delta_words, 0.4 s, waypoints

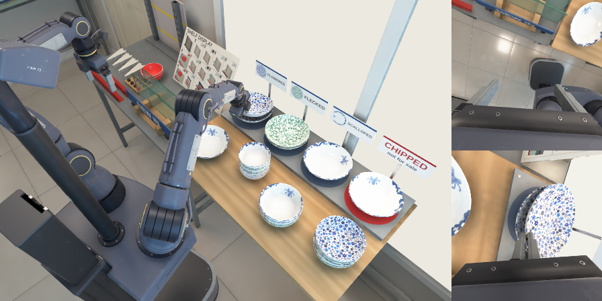R 31 971 1003, 20 90 39, 41 -43 80, 4. L -492 701 906, 0 100 0, 83 0 -56, 110. Base. Camera 1084, -4 78 63, 100 5 0

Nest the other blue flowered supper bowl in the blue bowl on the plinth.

R left 3 down 25 near 4 tipaway 7 tipright 4 close 4 L right 0 tipaway 0 B500500500
